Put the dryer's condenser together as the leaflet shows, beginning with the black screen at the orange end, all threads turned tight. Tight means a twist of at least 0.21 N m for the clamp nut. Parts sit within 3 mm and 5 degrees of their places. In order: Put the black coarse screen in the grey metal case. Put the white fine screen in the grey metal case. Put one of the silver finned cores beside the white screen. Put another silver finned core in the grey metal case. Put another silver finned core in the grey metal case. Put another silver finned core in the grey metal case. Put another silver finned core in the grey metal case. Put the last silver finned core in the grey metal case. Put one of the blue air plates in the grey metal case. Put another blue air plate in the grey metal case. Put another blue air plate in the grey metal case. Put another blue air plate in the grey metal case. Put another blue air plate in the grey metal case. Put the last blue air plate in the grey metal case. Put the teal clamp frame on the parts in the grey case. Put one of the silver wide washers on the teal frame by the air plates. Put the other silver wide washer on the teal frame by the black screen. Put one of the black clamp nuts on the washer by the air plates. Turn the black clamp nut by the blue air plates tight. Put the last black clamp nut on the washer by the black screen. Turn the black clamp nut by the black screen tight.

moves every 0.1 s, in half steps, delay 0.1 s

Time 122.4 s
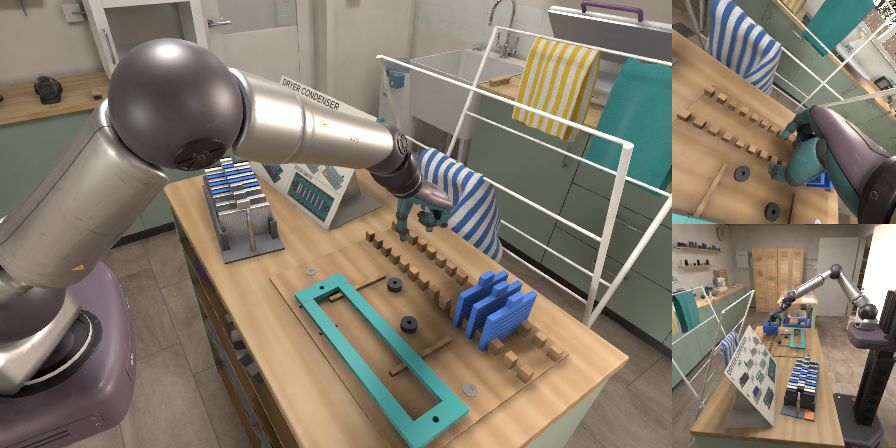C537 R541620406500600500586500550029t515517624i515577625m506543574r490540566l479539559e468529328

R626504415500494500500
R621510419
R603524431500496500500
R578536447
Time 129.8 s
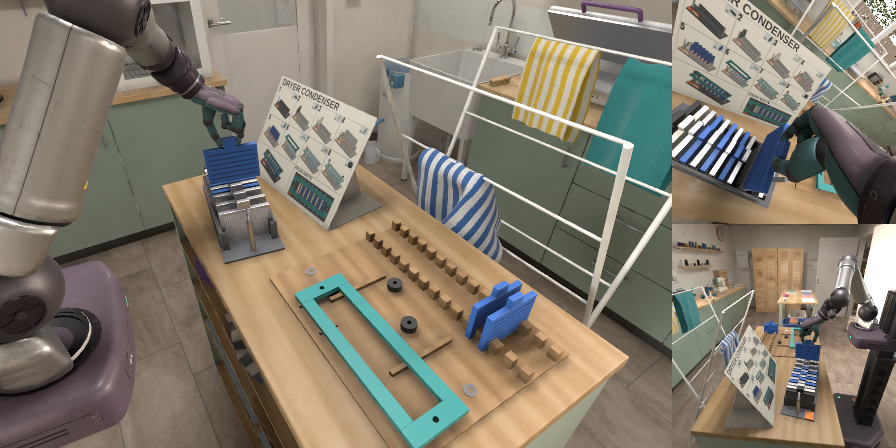C537 R438599464500600500592500539014t515527624i515566625m506545562r490543556l478542550e436515370

R498584499
R501606498e518536545
R499602497
R499586497
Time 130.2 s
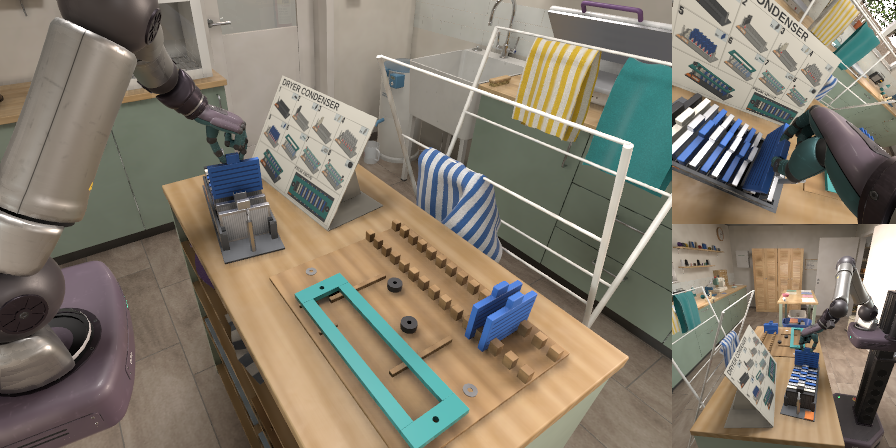C537 R438611464501600501592499539014t515527624i515566625m506545562r490543556l478542550e437518374

R497576496
R497576496
R497574496
R499566497
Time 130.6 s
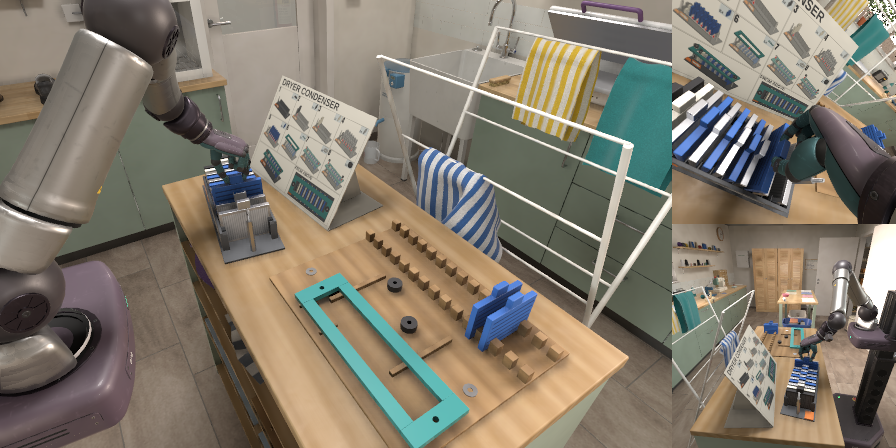C537 R438624464501600501592499539014t515527624i515566625m506545562r490543556l478542550e439523380

R499544497
hold
hold
R500500496
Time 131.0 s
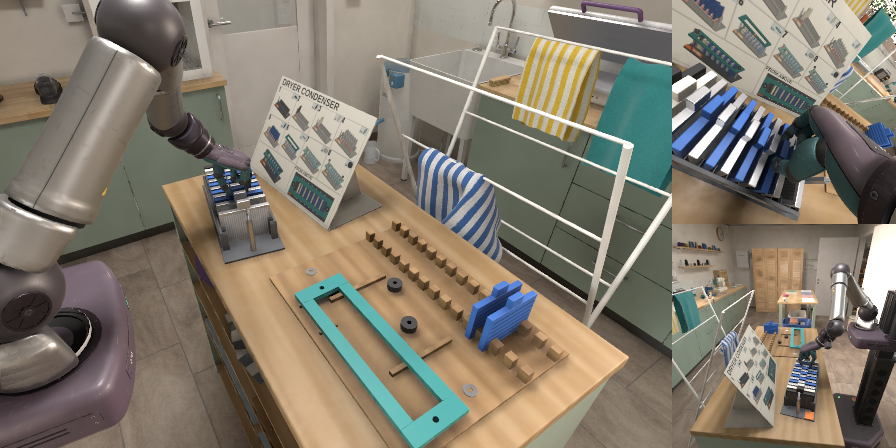C537 R438631464501600501592499539014t515527624i515566625m506545562r490543556l478542550e440526384

hold
hold
hold
Rt500514496i502487496
R499492497t500505499i501496499
